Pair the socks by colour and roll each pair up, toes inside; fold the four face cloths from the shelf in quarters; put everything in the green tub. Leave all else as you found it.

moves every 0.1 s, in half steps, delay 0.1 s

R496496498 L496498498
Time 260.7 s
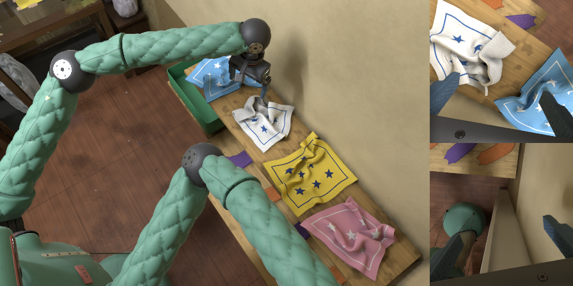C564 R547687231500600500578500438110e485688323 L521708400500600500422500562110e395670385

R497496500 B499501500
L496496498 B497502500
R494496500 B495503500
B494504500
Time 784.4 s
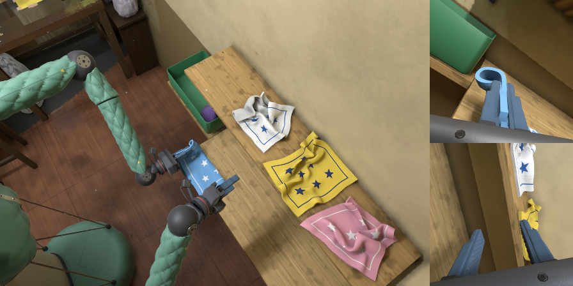C564 R510742332571531563523405521050e421808217 L467806391583500555552464422006e362734446

L510482481528500518500e512506487
L508486482528500518500e517502486
L510488481527500519500e529490478
L511490480528500521500
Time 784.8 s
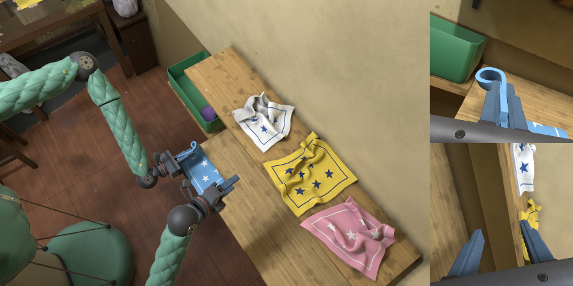C564 R510742332571531563523405521050e421808217 L470803386583500556555491417006e367731442

L510494481530500519500e523496480
L510498481530500519500e513514484
L511500480530500519500e519510479
L513500478531500521500e529496472
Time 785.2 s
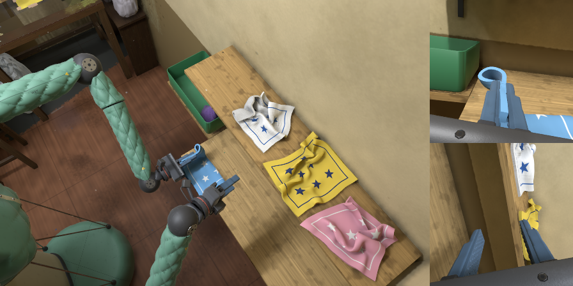C564 R510742332571531563523405521050e421808217 L473803382583500556555517418006e371731438

L513502475531500521500e520512475
L515502474532500522500e519518473
L513504478532500522500
L513502475531500521500e525506471
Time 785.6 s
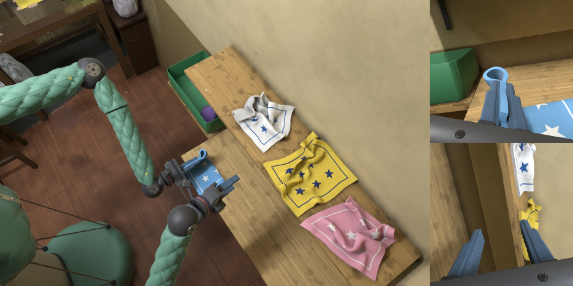C564 R510742332571531563523405521050e421807217 L476804376583500556550544425006e376731433

L513502475530500519500e514520477
L513502478530500519500e516516476
L511502480528500518500e525498471
L510500481524500516500
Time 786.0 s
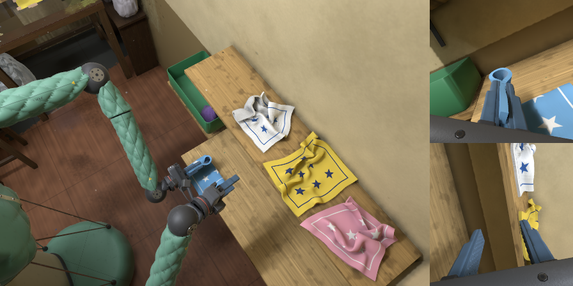C564 R510742332571531563523405521050e421807217 L480805372583500556542565437006e380732429

L507502483519500513500e519498479
L507500486515500511500e508512485
L503500492512500508500e499522493
L500498494507500505500e495522497
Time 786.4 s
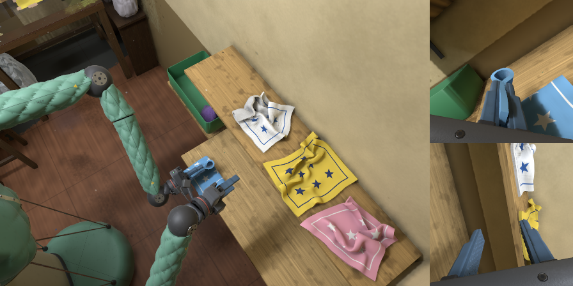C564 R510742331571531563523405521050e421808217 L481806369583500556537575445006e382732426

L499500498504500502500e496516498
hold
hold
L497496500
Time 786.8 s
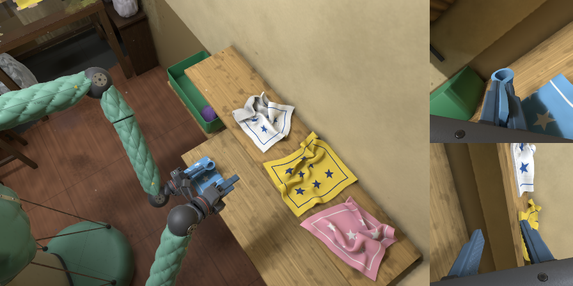C564 R510742332571531563523405521050e421808217 L482806368583500556536577447006e381734426

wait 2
L500498497503500503500
L502502493508500506500
L507506486513500509500
L510510481519500513500
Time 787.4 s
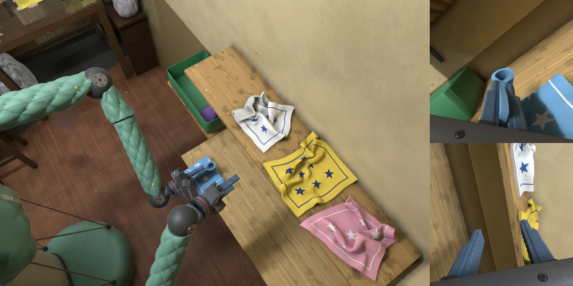C564 R510742332571531563523405521050e421808217 L482807367583500556534580450006e383734424

L513512475524500516500e516514470
L513512475526500517500e508528475
L513514475526500517500e514526467
L513516475526502517500e524510461
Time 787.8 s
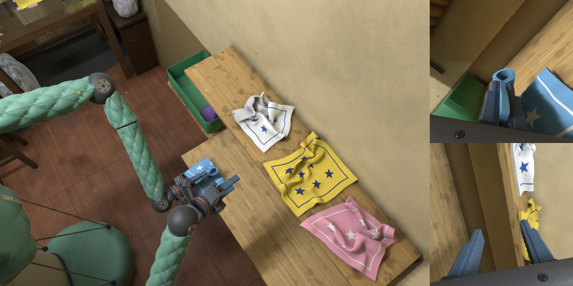C564 R510742331571531563523405521050e421807217 L485810363583500556525589462006e385736420

L512514477524502516500e524504461
L511510480522500513500e512516471
L508510482518500511500e504528478
L507512483515500511500e503528479
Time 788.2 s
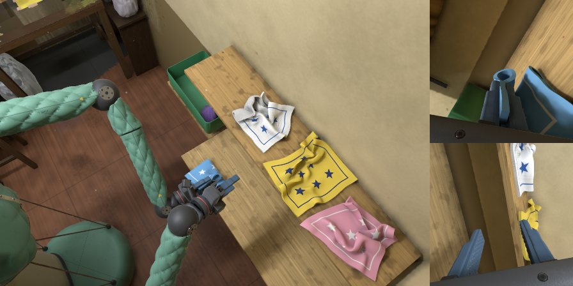C564 R510742332571531563523405521050e421807217 L488813358583500555515597479006e389737414

L507508486515500511500e507516478
L505508488515500508500
L505510488512500508500
L505508488511500506500
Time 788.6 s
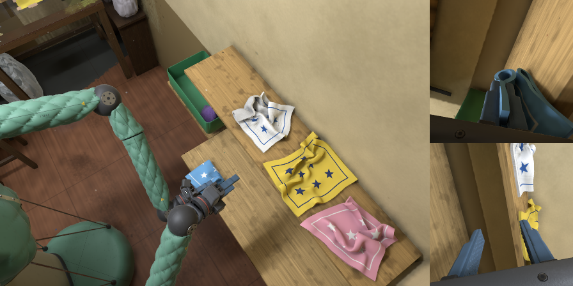C564 R510742332571531563523405521050e421808217 L490817355583499555507599491006e391740409

L503504492508500506500
L500502497505500503500
hold
L497498500501500502500
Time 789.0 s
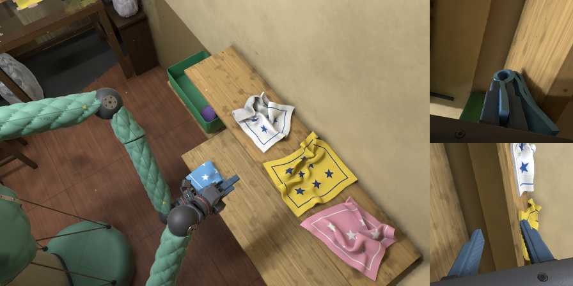C564 R510742332571531563523405521050e421808217 L492818353583500555504600495006e392740407

hold
hold
L497494500500500500503
L497492500500500500510
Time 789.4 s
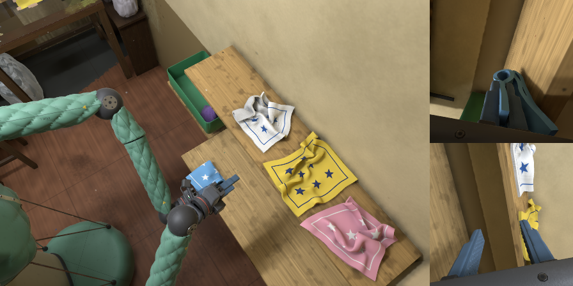C564 R510742332571531563523405521050e421808217 L492818353583500555503600496006e392740407

L497490500
L497488500500500500508
L498488501
hold
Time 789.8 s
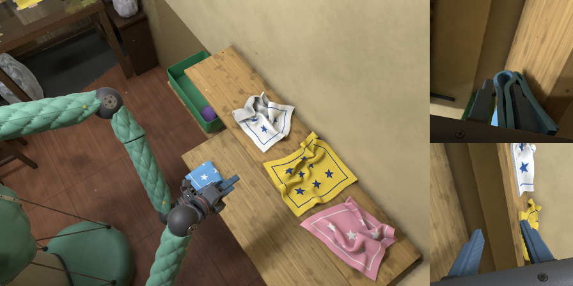C564 R510742332571531563523405521050e421808217 L492817353583500555503600496024e392739407

L498494501
hold
L499496498
L499496496
L502496493
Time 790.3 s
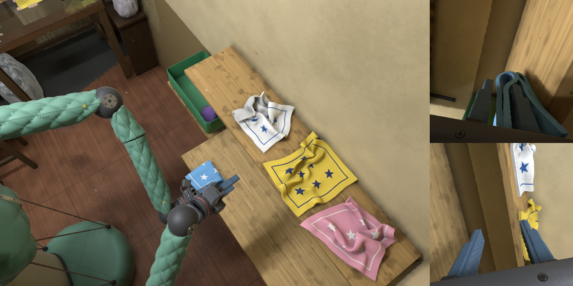C564 R510742332571531563523405521050e421808217 L492816353583500555503600496024e392739407

L505496490
L507496486
L507496483
L507498483
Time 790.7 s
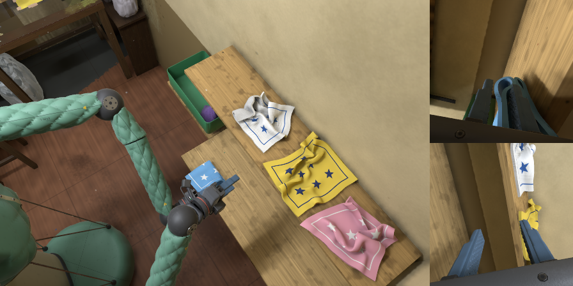C564 R510742332571531563523405521050e421808217 L493816351583500555503600496024e393740405

L507498483
L508496485
L508496485
L507496486
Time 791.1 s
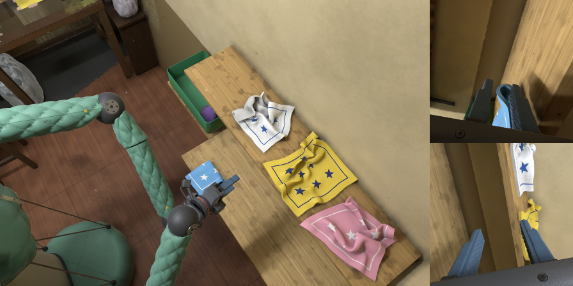C564 R510742332571531563523405521050e421808217 L496816347583500556503600496024e394741402

L505496488
L503496492
L502496496
L499496498
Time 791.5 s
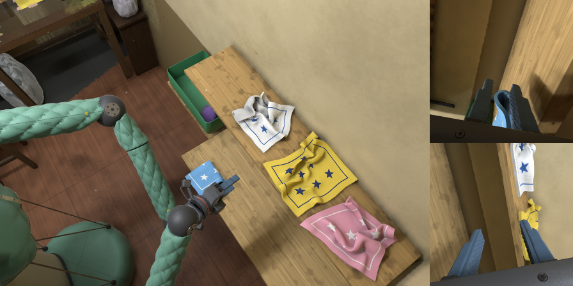C564 R510742332571531563523405521050e421808217 L497816345583500555503600496024e395741400

hold
hold
hold
L488496495499500498504
L478496487496500495508
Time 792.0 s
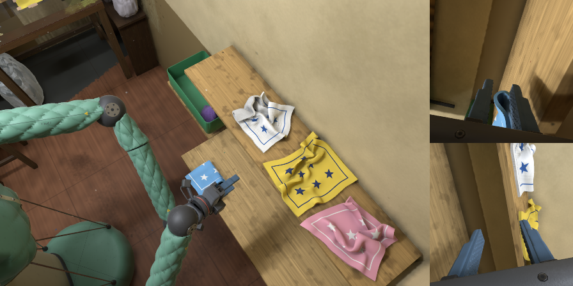C564 R510742332571531563523405521050e421808217 L497816344583500555503600496024e395741399

L465498480493500495500
L454498474492500494511
L447500469488500492500
L447500469485500489504
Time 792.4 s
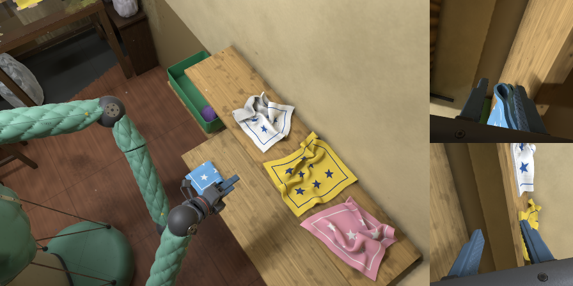C564 R510742332571531563523405521050e421808217 L489816340583500555507599490036e394743400

L454500474484500487500
L460500479481500487503
L471500488477500486500
L479500497472500479503e483530504
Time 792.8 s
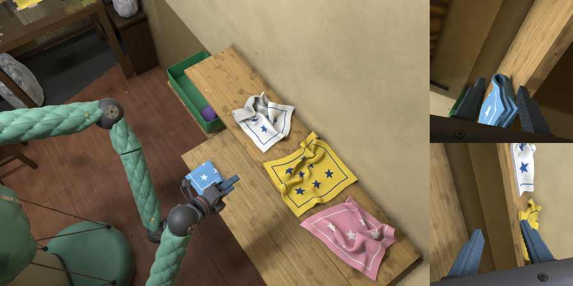C564 R510742332571531563523405521050e421808217 L480817334583500555515596477043e391749401

L483500504462500472500e477536510
L480502507453500467504
L478504508446500465500
L478504511440500462503
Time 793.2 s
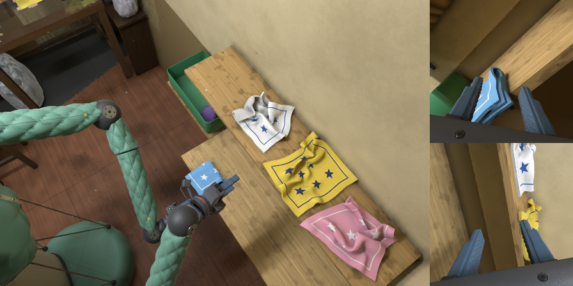C564 R510742332571531563523405521050e421807217 L477818335583500555533580451050e386756404

L479504513435500456500
L479504515433500453503e446562517
L480504517434500454500e449556515
L482504516435500456504e449554512
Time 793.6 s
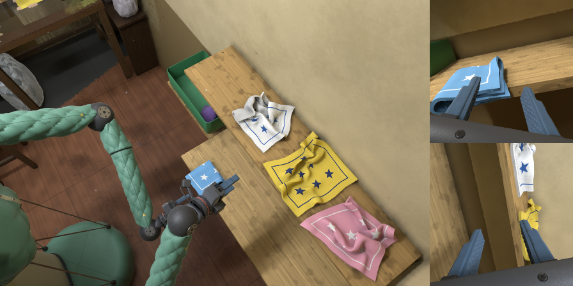C564 R510742332571531563523405521050e421807217 L473819338583500556553529420056e372771411

L483506517437500457500e450554509
L485504513442500460503e454546505
L488504513443500462500
L489502512446500462504
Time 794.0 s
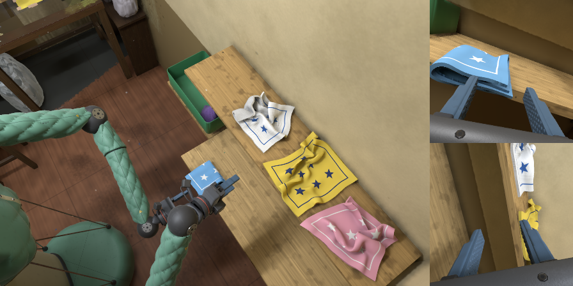C564 R510742332571531563523405521050e421808217 L470821341583501556555482419063e364779413

L489504515446500462500
L489506515443500462503e459538498
L490506516442500460500e461534497
L490506516441500459504e456536495
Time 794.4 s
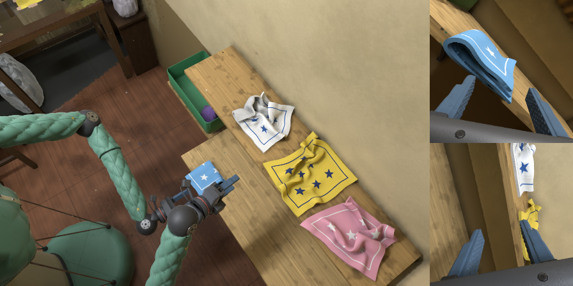C564 R510742332571531563523405521050e421808217 L468822344583501556544437436070e354788413

L491504513443500462500e459536493
L491506513445500463504e462534493
L493504514449500465500e465528493
L495502515453500467503e469524492
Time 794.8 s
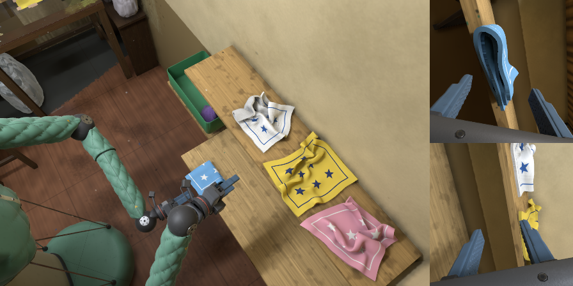C564 R510742332571531563523405521050e421808217 L467824347583501556522408469078e345795412

L495502512460500472500e475520492
L496502511468500478504
L499500508478500484500
L501500507485500489500
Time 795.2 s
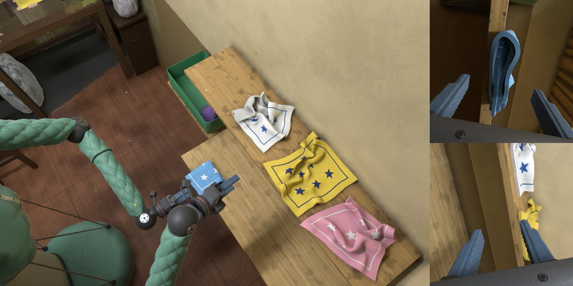C564 R510742332571531563523405521050e421807217 L467825350583501555504400495085e339800411

L505498509
L512496511
L517496514
L523498517
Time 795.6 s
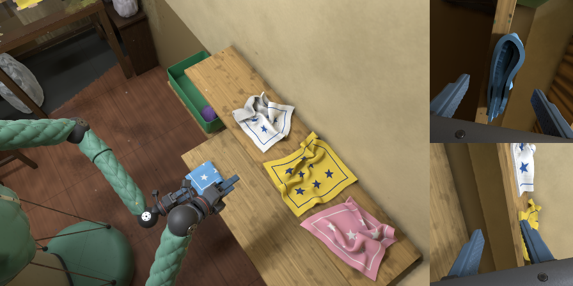C564 R510742332571531563523405521050e421807217 L469825352583500555500400500085e338800411

L524498519
L526496517e520488501
L519496513e518488500
L512496511
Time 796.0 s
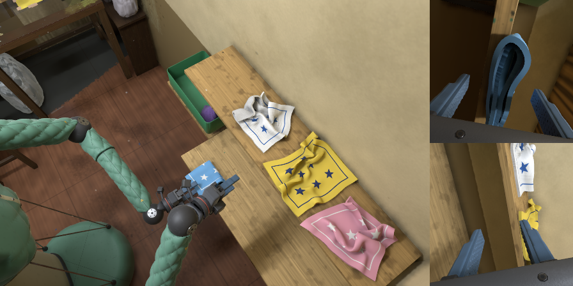C564 R510742332571531563523405521050e421808217 L475825355583500555500400500085e341799411

hold
L498496501
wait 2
L499496498500500500489
hold
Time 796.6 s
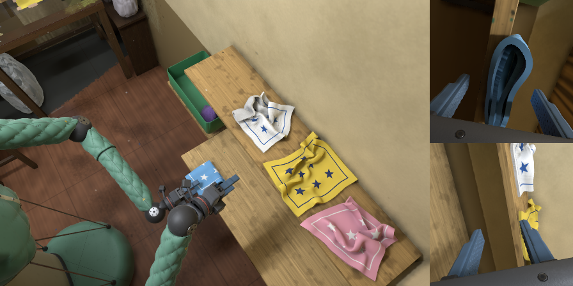C564 R510742332571531563523405521050e421807217 L476825356583500555501400500085e342798412

L498496501
hold
hold
hold
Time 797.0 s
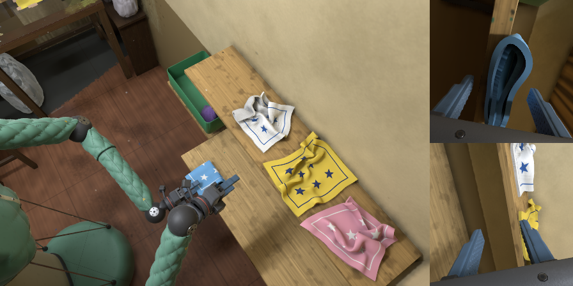C564 R510742332571531563523405521050e421807217 L476825356583500555501400500074e342798412

L497496500499500498489
hold
L498494501500500500489
L500492500
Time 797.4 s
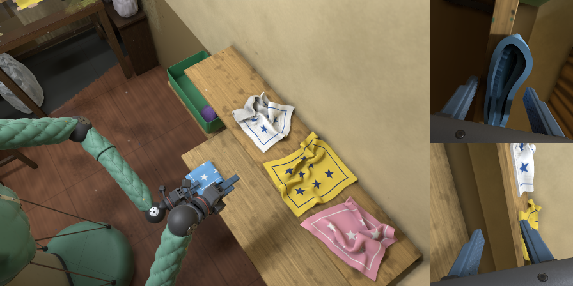C564 R510742332571531563523405521050e421807217 L476825356583500555500400500054e342798412

L500492500500500500489
L498494501
L500494503500500500490
L498494501
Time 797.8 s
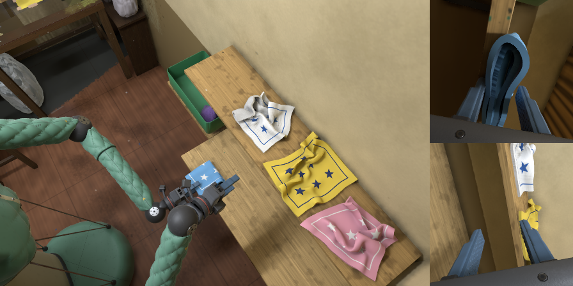C564 R510742332571531563523405521050e421807217 L476824356583501555501400500031e342798412

L498494501500500500489
hold
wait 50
L497496500500500500490
L497496500500500500490
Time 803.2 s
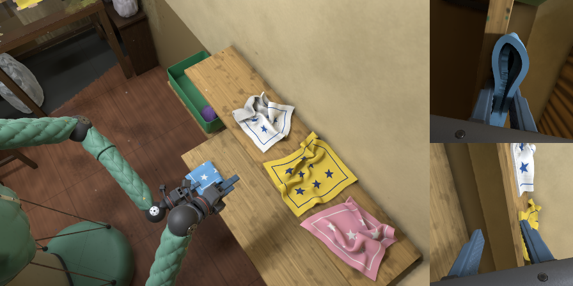C564 R510742332571531563523405521050e421807217 L476824357583501555501400500020e342797412

L497496500500500500490
L498496501499500498494
L498496501499500498494
L497498500500500500495
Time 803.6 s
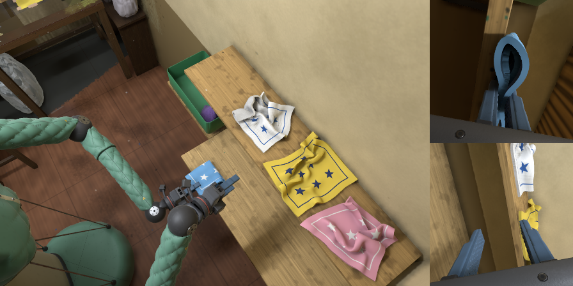C564 R510742332571531563523405521050e421807217 L476824357583501555501400500010e342797412

L497498500502500499495
L497498500502500499495
hold
hold
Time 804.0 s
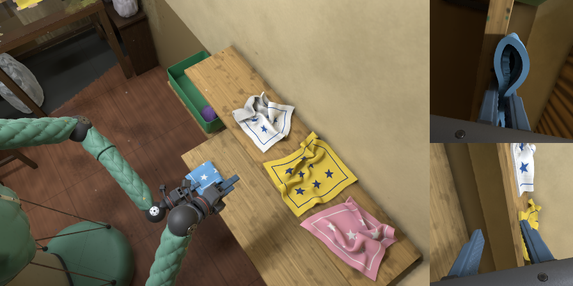C564 R510742332571531563523405521050e421807217 L476824357583500555501400500010e342798412

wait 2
L497490503498500501500
L497484503497500503500
L494474502495500504500
L491466505495500507500
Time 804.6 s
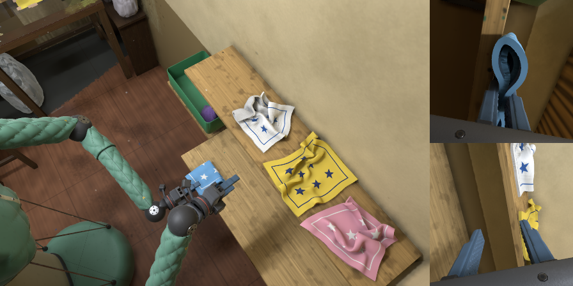C564 R510742332571531563523405521050e421807217 L476822357583503555502400501010e341797413

L490458506494500508500e501484520
L489452509492500509500
L488446510492500512500
L486444512491500513500
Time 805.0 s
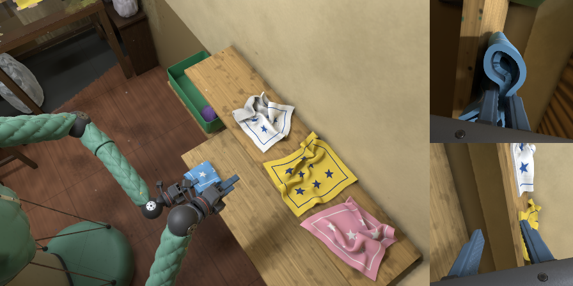C564 R510742332571531563523405521050e421807217 L475815358583510555508400505010e341795417

L486446512491500513500
L486448512491500513500e505480522
L486450515491500513500
L484452519491500513500
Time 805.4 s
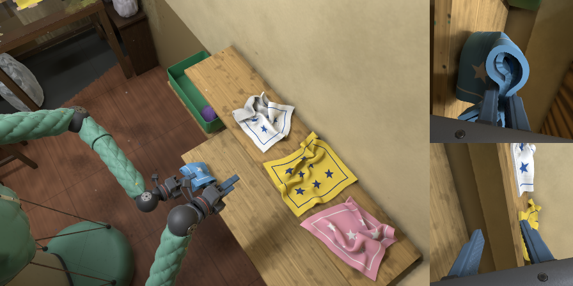C564 R510742332571531563523405521050e421807217 L472805360582521554518402512010e340792421

L483460523492500512500
L478460530492498512500
L473462542492498512500
L468462554492500512500e475474545
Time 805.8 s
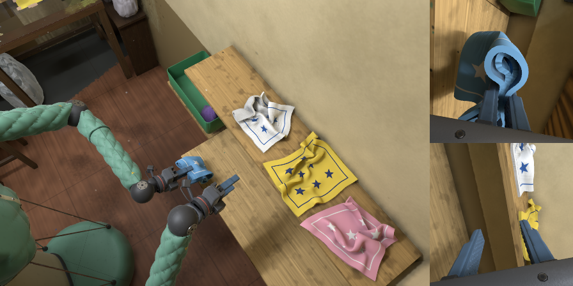C564 R510742332571531563523405521050e421807217 L469796365579532552526405517010e339788427

L464462565492500512500e465468554
L459462575492500512500e459466557
L456462583492500512500e450464559
L455464586492500512500e446462560
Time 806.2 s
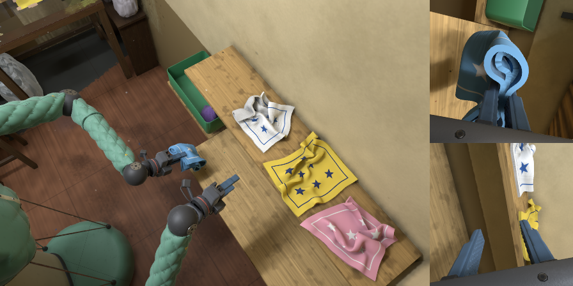C564 R510742332571531563523405521050e421807217 L462788378576541550534409522010e331782438

L455462592492500512500e442458558
L453464596492498512500e438454559
L453466596492500512500e435452556
L455470595492500512500e435452553
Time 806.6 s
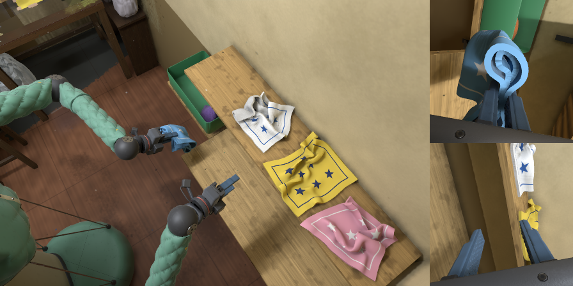C564 R510742332571531563523405521050e421807217 L452780400572551548543414528010e314771454

L458472595492500512500e437452549
L461472592492498512500e440452544
L465474585491500513500
L469478580491500513500
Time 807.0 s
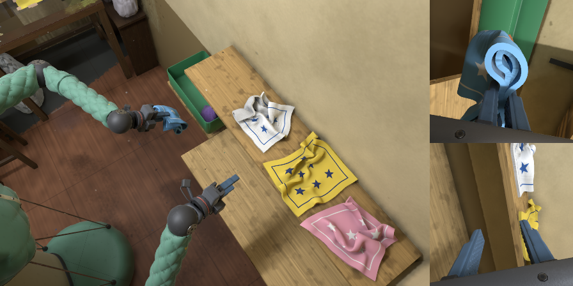C564 R510742332571531563523405521050e421807217 L443775419567559544550420533010e301760463

L475482572492500512500
L482484565492500512500
L493486562492500512500
L504488560492500512500
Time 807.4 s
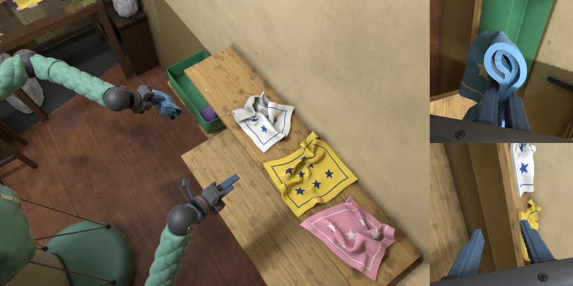C564 R510742332571531563523405521050e421807217 L439772433562567541556426537010e294754467

L514490565492500512500
L522490571491500513500
L531490576492500515500
L538490578492500515500
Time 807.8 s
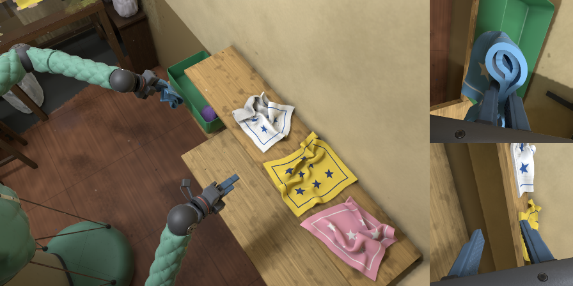C564 R510742332571531563523405521050e421807217 L442770447556574537562433541010e294749469

L541490575491498513500
L541490573492498512500
L543492568492500512500e556480497
L539492564494500511500
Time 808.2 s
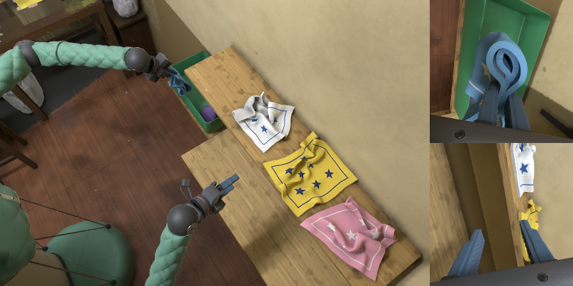C564 R510742332571531563523405521050e421807217 L451769464548582532568442545010e302745470

L534492555495500510500
L529492543495500507500
L522494531497500505500
L514494519498500504500
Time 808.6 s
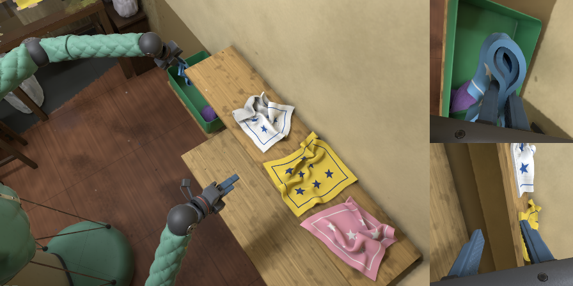C564 R510742332571531563523405521050e421807217 L459769477543586528572449548010e310741469

hold
L498496501
hold
hold
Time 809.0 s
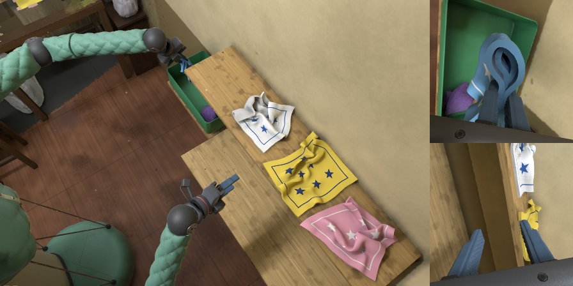C564 R510742332571531563523405521050e421807217 L461768479542587527572450548010e313740469

hold
hold
hold
L499496496
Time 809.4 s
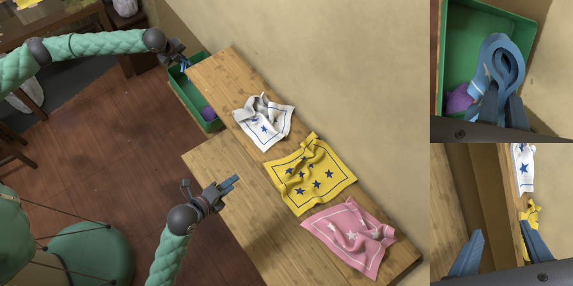C564 R510742332571531563523405521050e421807217 L461768479542587527572450548010e313740469

hold
hold
hold
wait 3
L504500502498500501500
